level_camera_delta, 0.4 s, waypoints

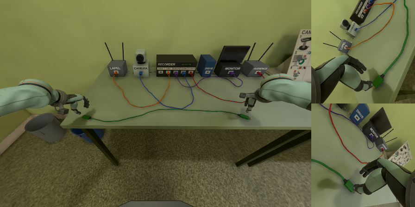R 465 380 362, 13 99 -8, 50 1 86, 32, tips 13 17 105, 18 61 105, 3 61 105. L -362 380 350, -13 99 4, -29 0 -96, 32, tips 12 -17 104, 17 -62 106, 3 -62 105. Base. Head 0 32. Camera 448, 0 70 72, 100 0 0

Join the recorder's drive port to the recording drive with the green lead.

R503553493501500501499t500501500i500499500m500501500 L500551495500497500499t500500500i500500500m500500500 B500500500
